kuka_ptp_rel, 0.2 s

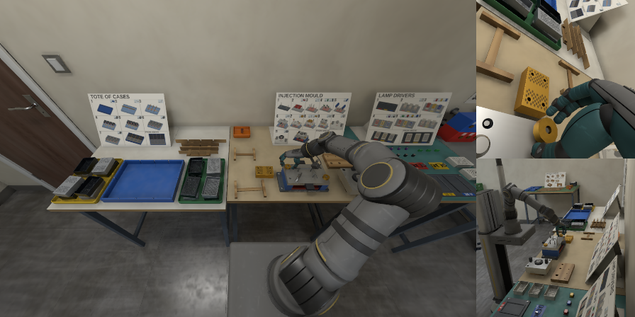R joints 56 36 40 96 19 51 -94, 495 -77 97, 1 0 -100, 50 87 0, 35, tips 13 15 104, 20 63 106, 6 63 105. Torso joints 555. Base. Head 0 48. Camera 18 158 675, 67 0 -74, 0 -100 0

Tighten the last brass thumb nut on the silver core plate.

PTP_REL {A1 -6.58, A2 9.68, A3 0.68, A4 -15.63, A5 -10.10, A6 19.18, A7 -13.18}
GRIP(34.6)
